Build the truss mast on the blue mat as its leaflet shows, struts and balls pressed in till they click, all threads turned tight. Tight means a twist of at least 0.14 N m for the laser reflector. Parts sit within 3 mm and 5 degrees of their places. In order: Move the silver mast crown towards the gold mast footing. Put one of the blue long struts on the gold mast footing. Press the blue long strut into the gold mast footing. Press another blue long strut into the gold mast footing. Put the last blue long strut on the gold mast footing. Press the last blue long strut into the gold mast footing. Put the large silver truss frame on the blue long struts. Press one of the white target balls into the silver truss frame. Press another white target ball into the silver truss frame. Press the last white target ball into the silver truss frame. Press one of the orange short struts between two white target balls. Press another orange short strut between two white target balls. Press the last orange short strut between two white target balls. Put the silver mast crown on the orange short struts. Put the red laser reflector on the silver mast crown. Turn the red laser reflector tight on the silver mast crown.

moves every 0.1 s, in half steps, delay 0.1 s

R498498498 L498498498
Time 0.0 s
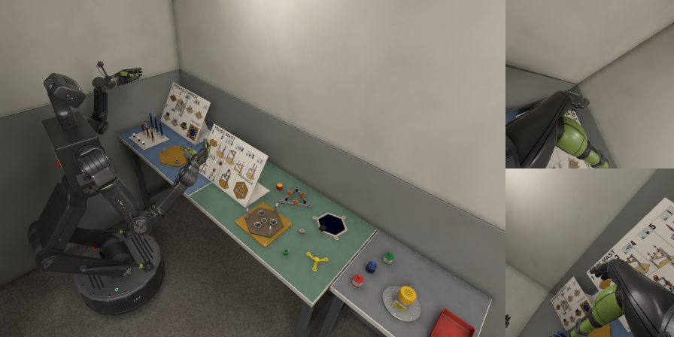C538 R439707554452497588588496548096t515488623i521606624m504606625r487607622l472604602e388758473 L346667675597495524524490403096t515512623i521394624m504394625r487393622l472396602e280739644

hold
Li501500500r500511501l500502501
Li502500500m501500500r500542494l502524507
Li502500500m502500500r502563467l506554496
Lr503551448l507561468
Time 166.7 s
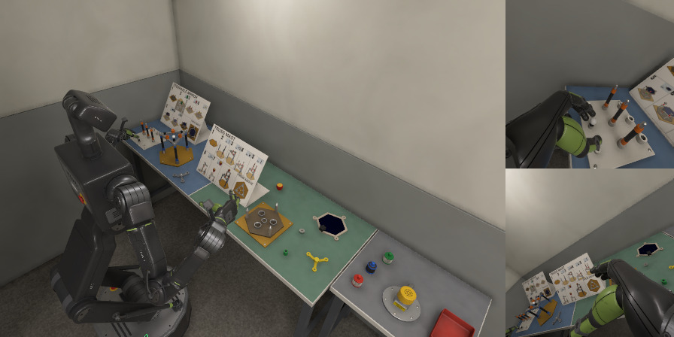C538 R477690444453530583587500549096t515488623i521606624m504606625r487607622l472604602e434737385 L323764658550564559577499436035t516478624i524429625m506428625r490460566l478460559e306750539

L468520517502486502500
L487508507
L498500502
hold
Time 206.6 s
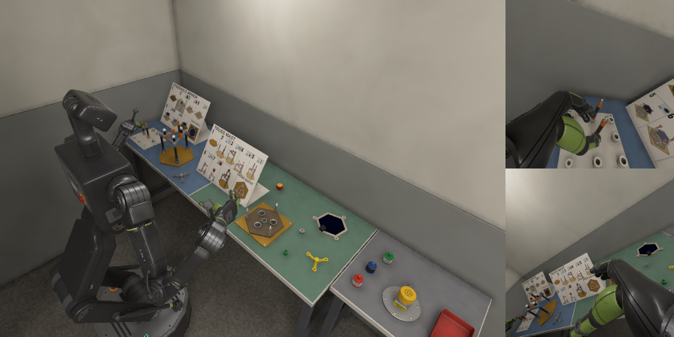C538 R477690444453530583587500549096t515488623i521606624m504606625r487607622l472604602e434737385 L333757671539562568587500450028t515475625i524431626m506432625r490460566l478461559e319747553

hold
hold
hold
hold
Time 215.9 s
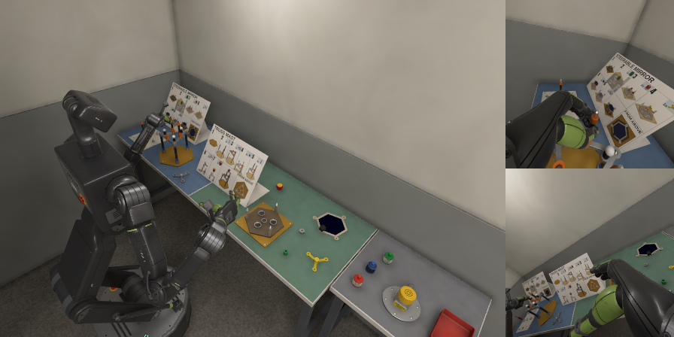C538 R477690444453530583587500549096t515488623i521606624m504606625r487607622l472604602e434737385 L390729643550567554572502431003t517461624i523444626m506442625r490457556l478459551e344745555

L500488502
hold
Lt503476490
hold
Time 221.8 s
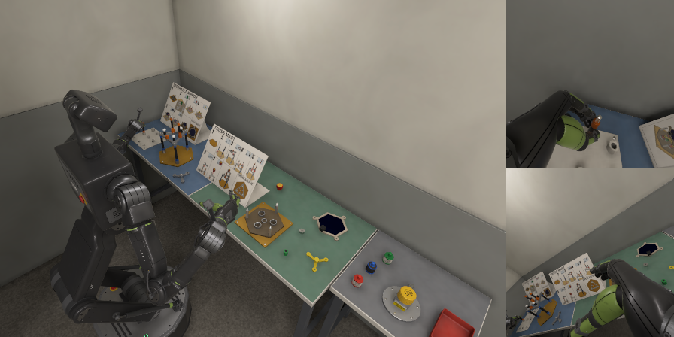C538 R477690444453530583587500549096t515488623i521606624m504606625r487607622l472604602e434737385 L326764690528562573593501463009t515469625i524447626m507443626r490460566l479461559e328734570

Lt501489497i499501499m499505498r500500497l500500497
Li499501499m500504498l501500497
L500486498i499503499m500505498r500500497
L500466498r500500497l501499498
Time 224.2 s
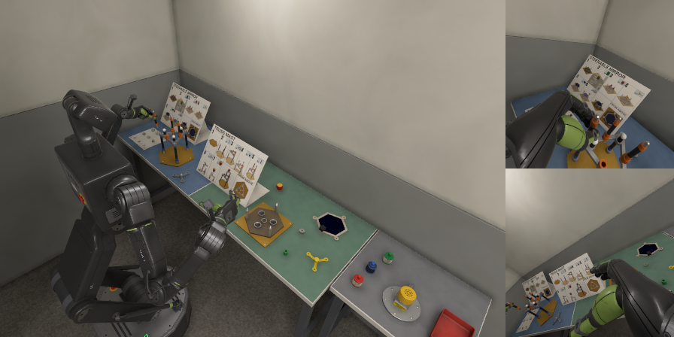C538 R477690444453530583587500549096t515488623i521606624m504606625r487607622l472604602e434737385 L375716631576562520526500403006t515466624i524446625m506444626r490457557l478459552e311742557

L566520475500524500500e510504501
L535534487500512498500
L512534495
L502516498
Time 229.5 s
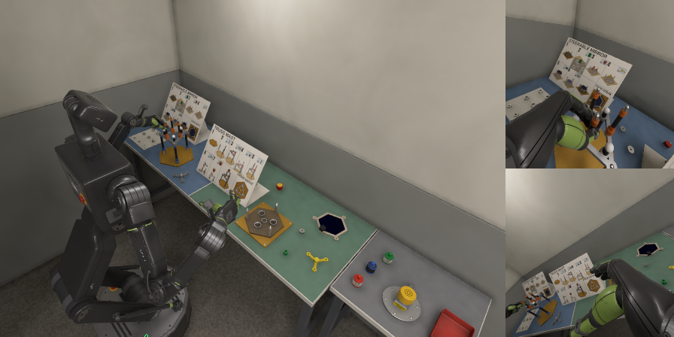C538 R477690444453530583587500549096t515488623i521606624m504606625r487607622l472604602e434737385 L385729626575566510515498401007t516466624i524445626m506442626r490457556l478459551e312745553

Lt500511499i501488500m500489499r500501502l501501502
Lt499510500i500487500r500502506l500501503
Lt499505501i500491500m500494500r500501504l500501503
L496498500t499504501i499494500m500495501r500502506l501501505
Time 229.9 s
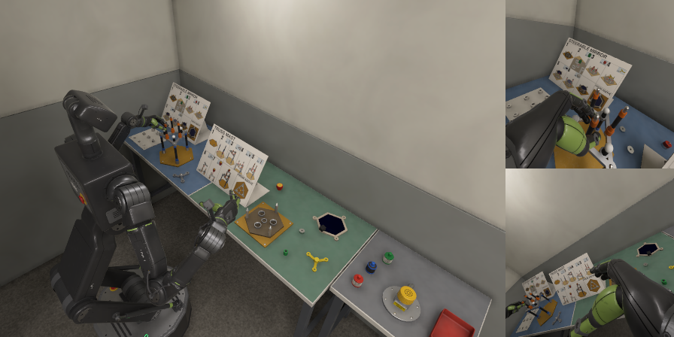C538 R477690444453530583587500549096t515488623i521606624m504606625r487607622l472604602e434737385 L385728626575566510515498401029t516476624i524432625m506431625r490458560l478460554e312745553

L480484498t499504500i500495500m500495500r500501505
L462466495r500502503l501501504
L460446495500506504500r500500502l500500502
L474430494499512510500i500499500
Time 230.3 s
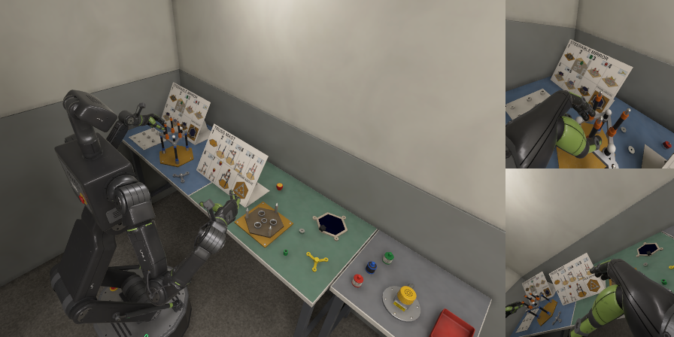C538 R477690444453530583587500549096t515488623i521606624m504606625r487607622l472604602e434737385 L379722625574566509514498401038t515480624i524427625m506427625r490460565l479461559e309743556

L499418484498518518500l500500501
L525418468498524524500
L549444446500526526500
L564478425500526526500
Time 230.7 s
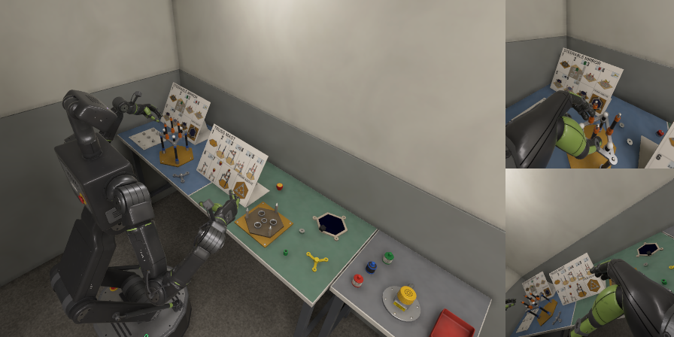C538 R477690444453530583587500549096t515488623i521606624m504606625r487607622l472604602e434737385 L381707620565576499501498400038t515480624i524427625m506426625r490460566l479461560e310729571

L569502416502526526500
L567514417504528524500e526470528
L562536425504528524500e514476519
L554560434504526524500e515494507
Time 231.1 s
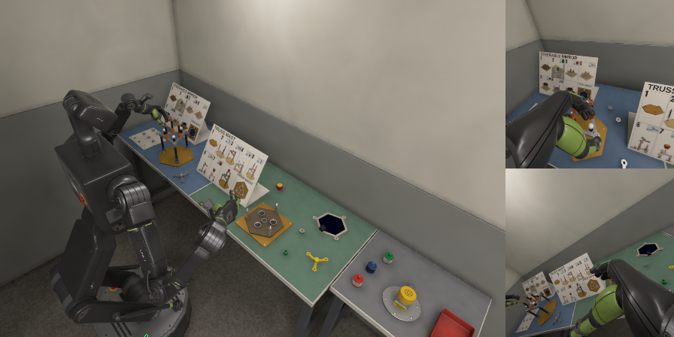C538 R477690444453530583587500549096t515488623i521606624m504606625r487607622l472604602e434737385 L395710603548587490482499402038t515480624i524427625m506426625r490460566l479461560e316723577

L542580449506526523500
L531594460508526523500
L525600470508526523500
L522600474510526521500
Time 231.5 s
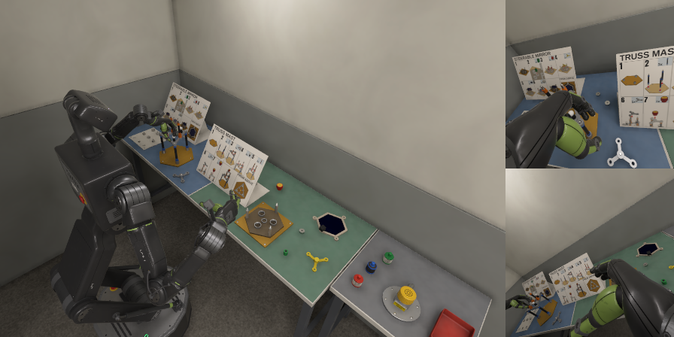C538 R477690444453530583587500549096t515488623i521606624m504606625r487607622l472604602e434737385 L404731591527595487461498408038t515480624i524427625m506426625r490460566l479461560e317727574

L522600474510526521500
L522602472512526521500
L522602472514526519500e510532475
L522598474514524519500e512534473
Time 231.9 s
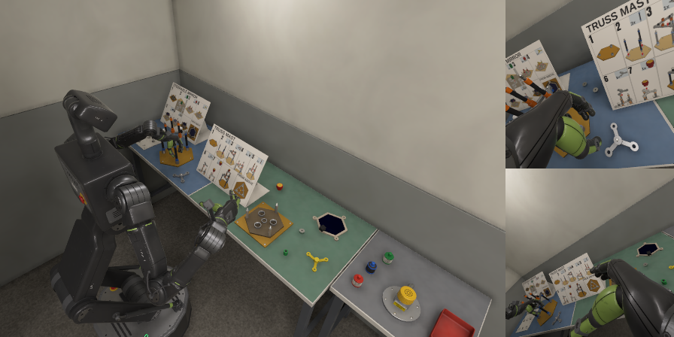C538 R477690444453530583587500549096t515488623i521606624m504606625r487607622l472604602e434737385 L408754586509599492444498417038t515480624i524427625m506426625r490460566l479461560e318733570

L518584477513520515500
L514564481509516511500
L507536489505510506500
hold
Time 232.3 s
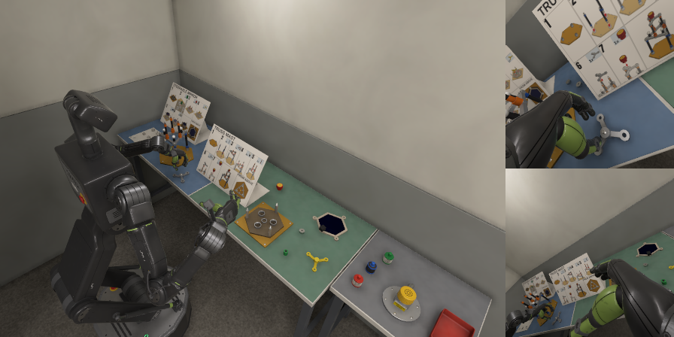C538 R477690444453530583587500549096t515488623i521606624m504606625r487607622l472604602e434737385 L410768582499600498435498424038t515480624i524427625m506426625r490460566l479461560e321737566

hold
hold
L498498502
L498502502
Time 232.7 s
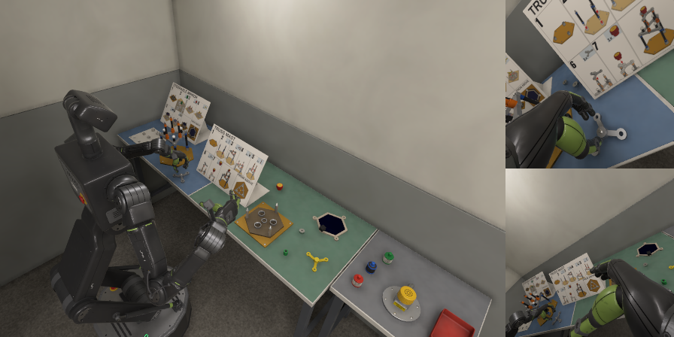C538 R477690444453530583587500549096t515488623i521606624m504606625r487607622l472604602e434737385 L411768582499600499434498425038t515480624i524427625m506426625r490460566l479461560e321737566

L494512503
L492524503500498500500
L492530503
L494534501
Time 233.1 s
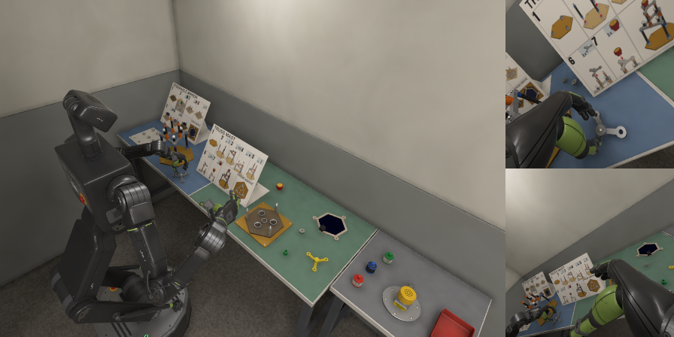C538 R477690444453530583587500549096t515488623i521606624m504606625r487607622l472604602e434737385 L410773582498600499435498424038t515480624i524427625m506426625r490460566l479461560e319738565

L496536502
L498534500
L498522500
hold
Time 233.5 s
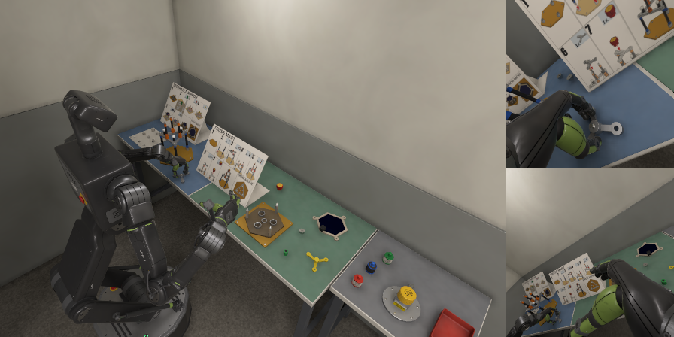C538 R477690444453530583587500549096t515488623i521606624m504606625r487607622l472604602e434737385 L409780582498600499435498424038t515480624i524427625m506426625r490460566l479461560e318739563

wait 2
Lt500496500i500505500m500504500
hold
Lt500496500i500505500m500504500
Lt500497500i500505500m500504500
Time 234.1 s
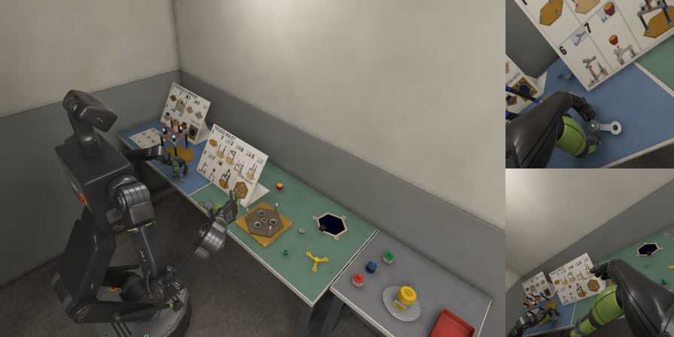C538 R477690444453530583587500549096t515488623i521606624m504606625r487607622l472604602e434737385 L409780582498600499435498424031t515476624i524431625m506430625r490460566l479461560e317739563

Lt500497500i500505500m500504500
Lt500497500i500505500m500504500
Lt500497500i500505500m500504500
Lt500496500i500501500m500504500
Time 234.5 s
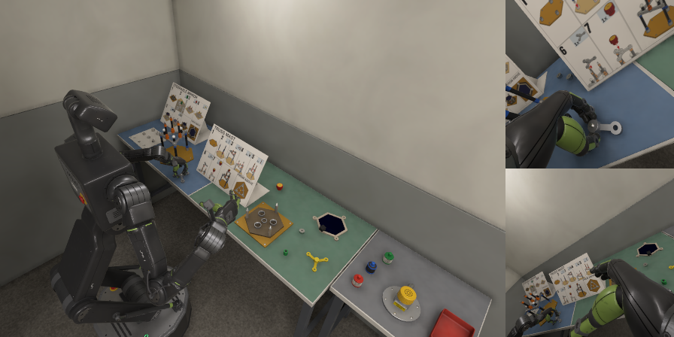C538 R477690444453530583587500549096t515488623i521606624m504606625r487607622l472604602e434737385 L409780582498600499435498424022t515473624i524437626m506435625r490460566l479461560e317739563

Lm500504500
Lt500501500m500504500
Lt500499500i499502500m501500500
Lt500495499i499504499m500501499l500500499
